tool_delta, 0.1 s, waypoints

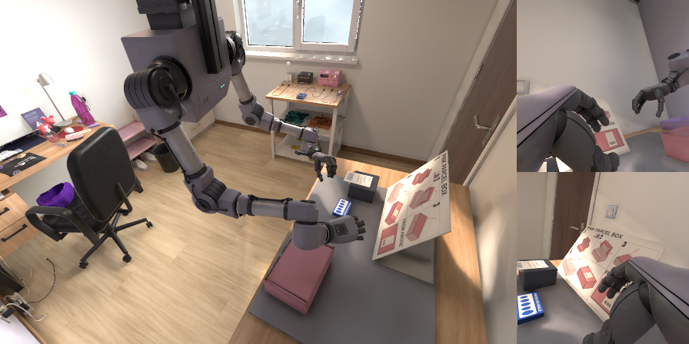R 233 700 527, 27 84 47, 94 -34 6, 62, tips 14 8 125, 24 85 125, 5 85 125, -14 85 122, -36 86 109. L 236 723 821, 0 50 -87, -52 74 43, 40, tips 15 -20 124, 23 -74 125, 5 -74 125, -11 -40 66, -27 -38 59. Base. Camera 865, -5 63 77, 100 8 0

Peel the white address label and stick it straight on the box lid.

R500499500500500500501t500499500i500500500m500500500r500500500l500500500 L500501500501499498501t500500500i500500500m500500499r500500500l500500499 B543529548
